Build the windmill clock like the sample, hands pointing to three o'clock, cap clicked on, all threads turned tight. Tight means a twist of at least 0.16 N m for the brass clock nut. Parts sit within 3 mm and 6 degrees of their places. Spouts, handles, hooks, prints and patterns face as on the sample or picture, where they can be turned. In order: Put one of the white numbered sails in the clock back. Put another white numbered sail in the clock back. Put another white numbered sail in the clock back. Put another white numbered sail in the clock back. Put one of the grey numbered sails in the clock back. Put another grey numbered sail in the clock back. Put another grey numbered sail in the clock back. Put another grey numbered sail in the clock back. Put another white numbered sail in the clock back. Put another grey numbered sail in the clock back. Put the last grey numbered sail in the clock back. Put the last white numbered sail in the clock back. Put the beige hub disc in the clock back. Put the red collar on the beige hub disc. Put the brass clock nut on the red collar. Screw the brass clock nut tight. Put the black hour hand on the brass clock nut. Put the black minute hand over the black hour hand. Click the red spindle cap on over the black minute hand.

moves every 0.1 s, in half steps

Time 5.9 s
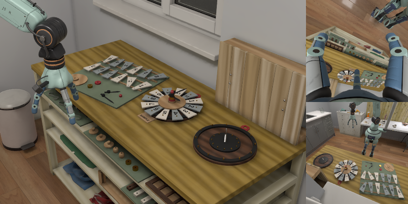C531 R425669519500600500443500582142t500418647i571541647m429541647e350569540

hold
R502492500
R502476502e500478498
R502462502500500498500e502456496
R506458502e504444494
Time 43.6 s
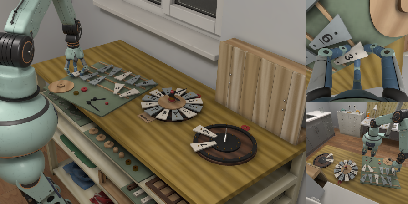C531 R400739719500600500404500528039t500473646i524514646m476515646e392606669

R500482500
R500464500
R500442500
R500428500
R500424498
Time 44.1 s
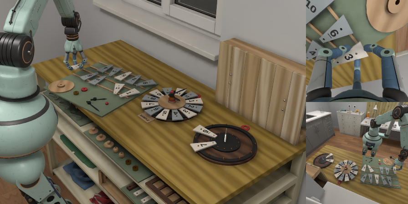C531 R400727719500600500404500528039t500473646i523514646m476515646e391598664

R500436500
R500454502
R500476502
R500492500i489495496m512490495
hold
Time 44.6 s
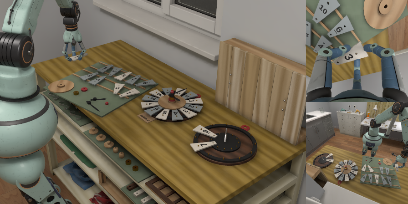C531 R400716719500600500404500528039t500473646i523514646m476515646e390592659

R500500500
hold
B500499500
B500496500
B500492500
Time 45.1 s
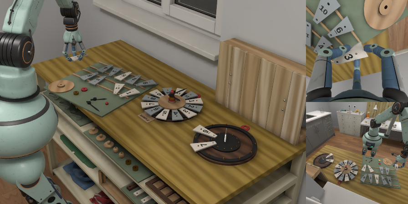C531 R400716719500600500404500528039t500473646i523514645m475514646e390592659

B500488500
B500484500
B500481500
Ri490493496 B500477499
B500474499
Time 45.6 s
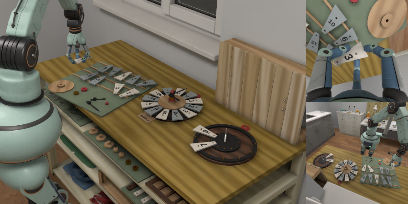C531 R406716710500600500404500528039t500473646i523514645m475514646e396592652

B500471500
B500468500
B501466499
B501465499
B500464500
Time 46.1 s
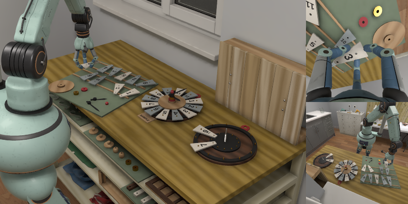C531 R417716697500600500404500528039t500473646i523513645m475514646e407592638

B500463500
B500462499
B500462499
B501462500
B501464500
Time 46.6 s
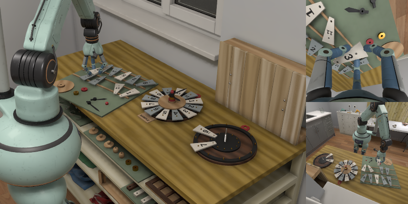C531 R431716679500600500404500529039t500473646i523513645m475514646e419592621

B500465499
B500467499
B500469500
B500471500
B501474500
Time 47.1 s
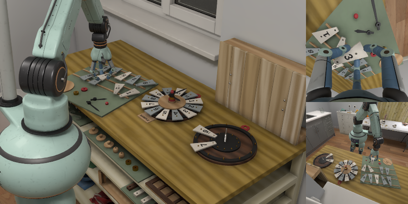C531 R441716666500600500404500529039t500473646i523513645m475514646e430592607

B501478499
B500481499
B500485500
Ri491494496 B500489500
B500493500
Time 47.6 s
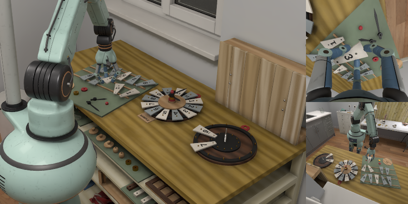C531 R447716659500600500404500529039t500473646i523513645m475514646e436592599

B500496500
hold
hold
R500484500
R506468496500506500500
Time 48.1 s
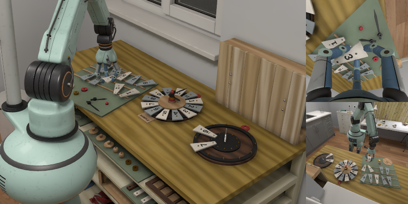C531 R447714658500600500404500529039t500473646i523513645m475514646e437591598

R529458479500526500500
R554458458498550500500
R576474445498568500500
R584496439500576500500m513490494
R589504437500580498500
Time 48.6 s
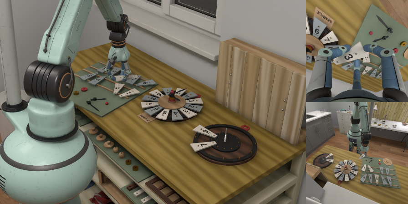C531 R465707645500600500434500575039t500473646i523513645m475514646e444583589

R589506435498582498500
R591506436498582498500
R589506435498580498500i492495497
R589506435500582498500
R589508435500582498500
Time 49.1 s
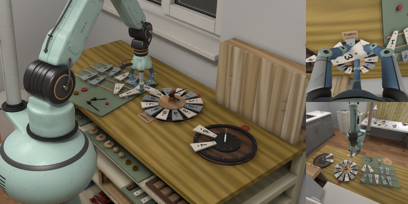C531 R489709627500600499507501600039t500473646i523513645m475514646e456582580

R589506435500580498500
R589506435498580498500
R589506435498582498500
R589508435500582498500
R589506435500582498500
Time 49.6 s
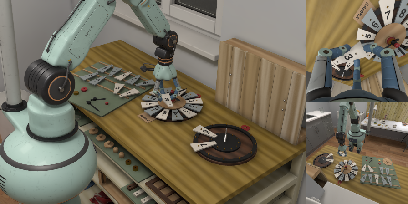C531 R513711610500600499574501567039t500473646i523513646m475514646e468584572

R589506435500580496500
R589506435500580496500
R589506437500580496500
R589506437500582498500
R589508435500582498500
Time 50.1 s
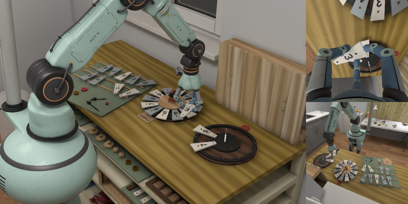C531 R537713592501600498600499495039t500473646i523513646m475514646e481589564

R589506435500582496500
R587506435500580496500
R589506435500580496500
R589508435500580496500
R589506435500582496500
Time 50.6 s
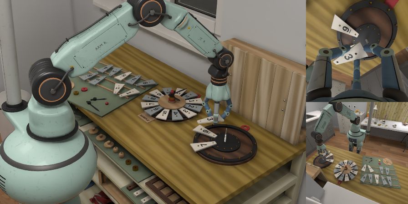C531 R562714574502600497568497427039t500473646i523513646m475514646e493599555

R589506435500582496500
R589508435502582496500
R587510435502580496500
R585518437500578496500
R578534443500572496500
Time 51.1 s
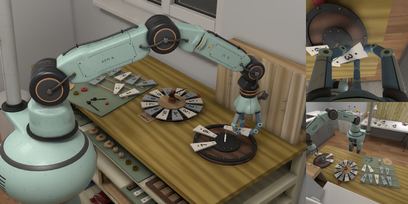C531 R585718556502600497499497400039t500473646i523513646m475514646e505617545

R556562460500552496500
R531580479500528496500
R512570492500512496500
R504546500
R500520502
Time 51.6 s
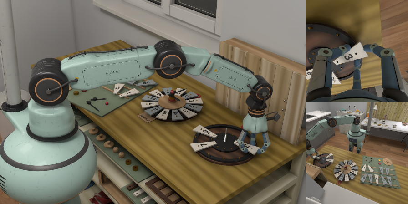C531 R591734552503600497479497402039t500473646i523513646m475514646e510637542

hold
R500500500t499511496i493495497m513489494
hold
hold
R502500502
R502502504500498500500
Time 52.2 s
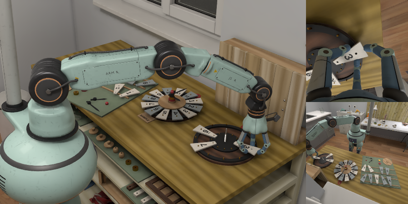C531 R592734552503600497480497402039t500473646i524513646m475514646e510638542

R500506504
R500506502
R500508500
R500510500
R500508500
